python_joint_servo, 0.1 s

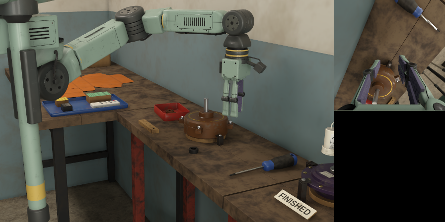R joints -7 110 88 90 70 91 -3, 637 -352 923, 0 -1 -100, -99 -15 1, 46. Torso joints 603. Base. Camera -400 -1068 1282, 69 66 -28, 69 -72 0
arm.servo_j([-0.117, 1.919, 1.539, 1.566, 1.217, 1.590, -0.044])
arm.gripper.move(0.046)
torso.move(0.603)
base.move(0.000, 0.000, 0.000)

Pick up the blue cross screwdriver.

arm.servo_j([0.031, 1.920, 1.582, 1.454, 1.222, 1.588, -0.412])
torso.move(0.602)
